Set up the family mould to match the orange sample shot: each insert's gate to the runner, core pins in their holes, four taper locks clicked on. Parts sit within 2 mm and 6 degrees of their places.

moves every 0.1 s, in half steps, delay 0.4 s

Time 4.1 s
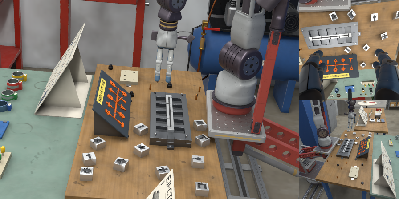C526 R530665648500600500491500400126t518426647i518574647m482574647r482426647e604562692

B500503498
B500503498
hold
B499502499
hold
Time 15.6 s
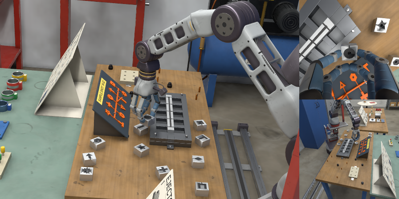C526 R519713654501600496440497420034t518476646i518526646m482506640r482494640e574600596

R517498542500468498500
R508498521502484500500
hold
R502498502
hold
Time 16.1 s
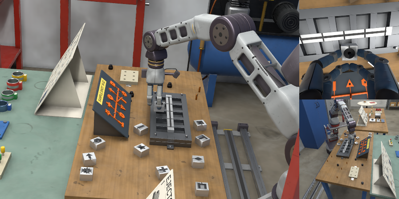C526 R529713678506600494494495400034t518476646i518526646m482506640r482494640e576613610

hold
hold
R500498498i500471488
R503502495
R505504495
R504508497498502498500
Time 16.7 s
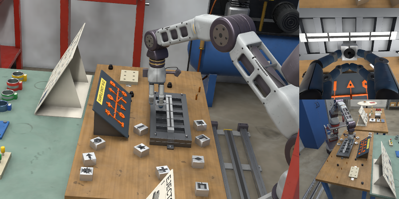C526 R529713679506600495499495400034t518476646i518526646m482506640r482494640e577614611

R500510500
R500510500500500500500
R502508500
R504508499
R506508499
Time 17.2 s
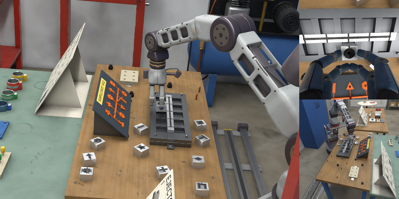C526 R530715678507600494498494400034t518476646i518526646m482506640r482494640e577614611

R504504499
R500504502
R501504504
R501504504
R502506500503500504500
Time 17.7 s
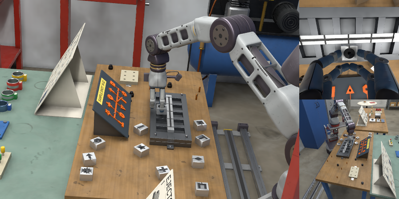C526 R531718678506600495498495400034t518476646i518526646m482506640r482494640e577615612

R502508498507500507500
R502508498508500509500
R502506498505500507500
R502506498503500506500
R500504498
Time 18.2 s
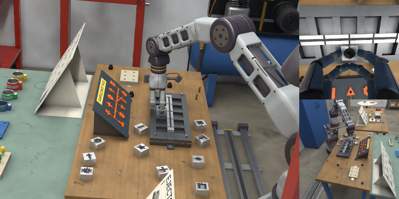C526 R531719679505600496498496400034t518476646i518526646m482506640r482494640e577615612

hold
R500498500
hold
hold
R500500500t500510498i500485496m500497499r500503499
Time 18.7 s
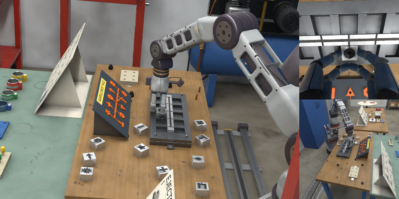C526 R531721678500600500498500400034t518476646i518526646m482506640r482494640e579611611

R500498500t500501500i500499500m500499500r500501500
Rt500499500i500501500m500501500r500499500
hold
R499492494500504500500t500500499i500500499m500501500r500499500
R497484484500510502500t500499500i500501500m500501500r500499500
R490464463501528506500t500496500i500504500m500505501r500495501
R481448440502546512500t500494499i500508500m500517504r500483504
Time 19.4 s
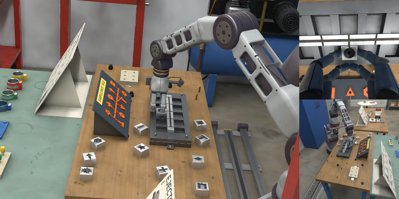C526 R531721678500600500498500400038t518474647i518528647m482508641r482493641e579611611

R467434427505566515500t500490499i500510500m500523505r500477505
R457434418507580517500t500490500i500511500m500523504r500476504
R454444421509584517500t500490500i500512500m500519502r500480502
R455456427511582516500t500494500i500508500m500513501r500487501
R456472435513576514500t500498500i500503500r500492500
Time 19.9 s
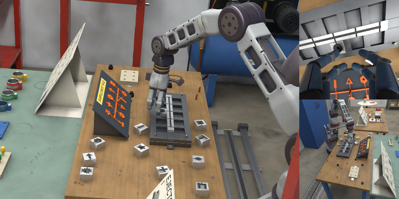C526 R528712669494600502473501404049t518467647i518533647m482518643r482483644e580603605

R457484440512568510500
R458496446514566508500i500498500m500502500
R455498451515566505500
R453498451515564504500
R449500452514564502500
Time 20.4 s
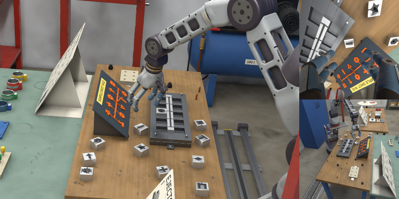C526 R516700650487597521415500447072t518457646i518545647m482542647r482458647e582587585

R438498448516570501500
R425500442518580499500
R419498443519580495500
R418500451517574493500
R427500468511556494500
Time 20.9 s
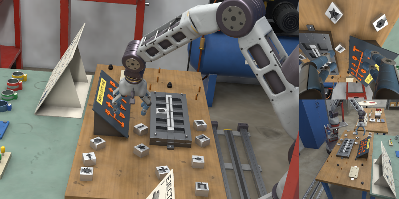C526 R503699637502593538400501503070t518457647i518543647m482543647r482457646e572587574

R443502488507534495500
R464500500504518497500
R478502504
R490500504
hold
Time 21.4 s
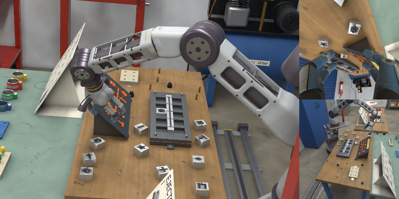C526 R484699625531586541421500561070t518457647i518543647m482543647r482457646e549608569

R500500502
R500502502
R500514502
R500528500
R500544500
R500554500
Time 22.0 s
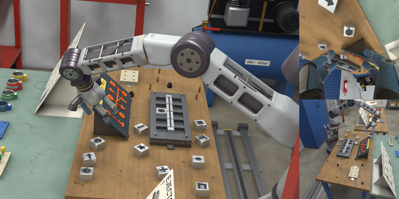C526 R480699626534585540424500565070t518457647i518543647m482543647r482457646e543617569

R498562500
R501562504m500509501
R503544506m500508500
R500522500m500502500
R500508498
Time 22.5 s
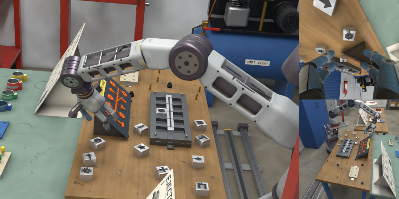C526 R480706625533585541424499565070t518457647i518543647m482536646r482457646e542619570

Rm500499500
hold
hold
hold
R498514502t500502500i500498500m500498500r500502500
